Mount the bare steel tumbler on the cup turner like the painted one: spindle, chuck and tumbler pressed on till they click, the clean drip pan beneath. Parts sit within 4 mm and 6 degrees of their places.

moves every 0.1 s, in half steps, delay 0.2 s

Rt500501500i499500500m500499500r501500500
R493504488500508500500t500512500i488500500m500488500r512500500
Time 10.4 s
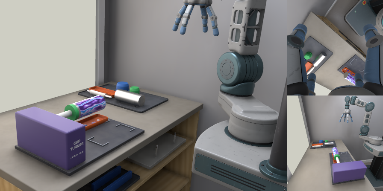C518 R551525551500600500438500422160t500407658i593500658m500593658r407500658e581483490

R479510470500518500500
R465516452500526500500t500511500i489500500m500489500r511500500
R457518443500532500500t500509499i490500499m500490499r510500499
R456520439500536500500t500505501i492500502m500492502r508500502
R455520436500538500500t500520501i470500501m500470501r530500501
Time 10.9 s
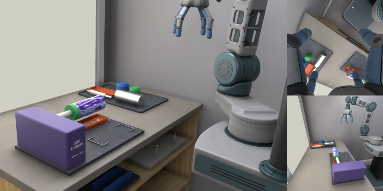C518 R546527544500600500427500431142t500420658i581500658m500581658r419500658e581483486

R455522436499538502500t500504501i494500501m500494501r506500501
R455522436499536502500t500518500i474500499m500474499r526500499
R461518444500532500500t500492499i512500498m500513498r488500498
R467514454498528499500i512500498m500512498r488500498
R479510470498518501500
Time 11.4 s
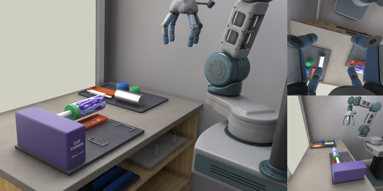C518 R534533527500600501408500460102t500437659i558500660m500558660r442500660e580485475

R491504487
hold
R499500502500500500500
hold
hold
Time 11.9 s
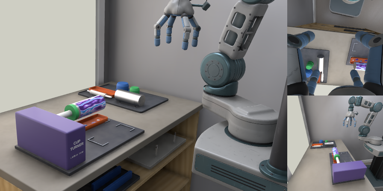C518 R530535522500600500405500470128t500426658i574500658m500574658r426500658e580486472

hold
B500500496
B500500484
B500500468
B500500454
R502500501 B500500443
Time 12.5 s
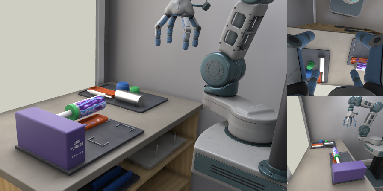C518 R532535523500600500404500472128t500426658i574500658m500574658r426500658e581486473

R502500501 B500500435
B500500431
B500500431
B500500434
B501500441
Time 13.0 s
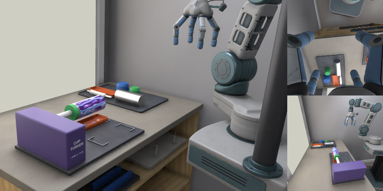C518 R552535536500600500400500494128t500426658i574500658m500574658r426500658e588486475

B501500451
B500500463
B499500477
B501500492
R496500499 B509500499
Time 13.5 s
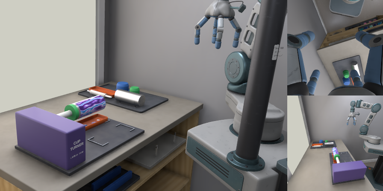C518 R573535543500600500401500515128t500426658i574500658m500574658r426500658e596486476

R496500501 B519500500
B521500498
B513500499
B505500505
B504500517
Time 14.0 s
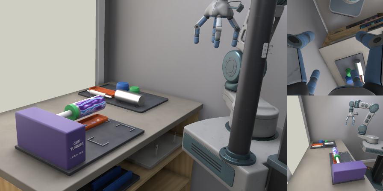C518 R572535549500600500401500517128t500426658i574500658m500574658r426500658e594486482

B508500532
B512501545
B515501555
R498500499 B518501563
B519501568
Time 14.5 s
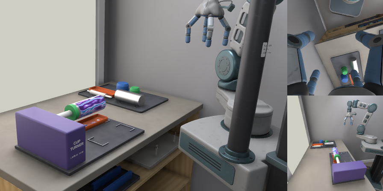C518 R561535551500600500400500508128t500426658i574500658m500574658r426500658e589486486

B520501571
B520501571
B519501568
B517501562
B515501554
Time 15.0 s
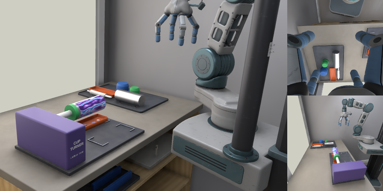C518 R529535548500600500402500482128t500426658i574500658m500574658r426500658e573486492

B513501544
B509501531
B505500517
R504498501
hold
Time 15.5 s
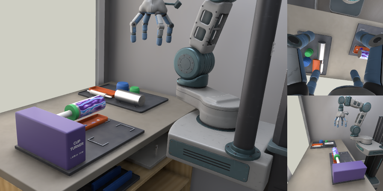C518 R507535541500600500407500463128t500426658i574500658m500574658r426500658e560486494

hold
hold
hold
Rt500498500i506500500m500503500r494500500
Rt500492501i521500497m500508501r479500497
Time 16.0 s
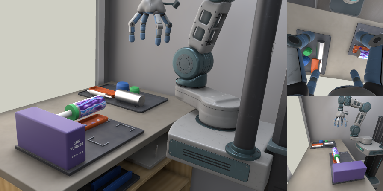C518 R506535540500600500407500462128t500426658i574500658m500574658r426500658e560486495

Rt500485500i534500491m500515500r466500491
Rt500484500i541500483m500516500r459500483
Rt500489499m500512499
hold
Rt500498499
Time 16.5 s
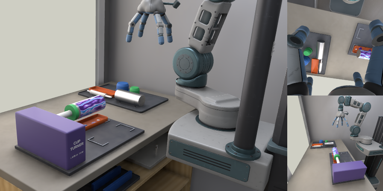C518 R506535540500600500407500462160t500410658i610500648m500589658r390500648e560486495

Ri505500496m500501500r495500496
R499500502t500503500m500496500
R490510516500496500500t500512500m500488500
R478524536502492501500t500512500m500488500
R475526541502492501500t500511500m500489500e451492499
R480520530502494501500t500511500m500489500e427496470
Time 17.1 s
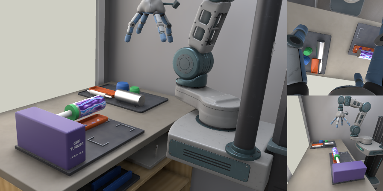C518 R505535542500600500408500461159t500411658i623500639m500589658r377500639e559486496

R480514522501496502500t500511500m500489500e417496455
R487512519502496501500t500511500m500489500e422496457
R491510518502496501500t500511500m500489500e450496479
R488512524504494501500t500511500m500489500
R476528543504492501500t500511500m500489500
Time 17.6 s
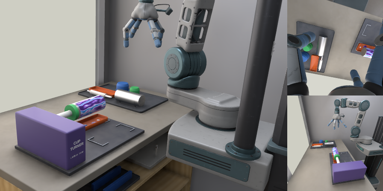C518 R500542550499600501410500456123t500429658i624500638m500572658r376500638e541484491

R461542560504488501500t500511500m500489500
R455546567504486501500t500512500m500489500
R457546567506486502500t500512500m500488500
R458546565506486502500t500512500m500488500
R456546565506486502500t500513500m500488500
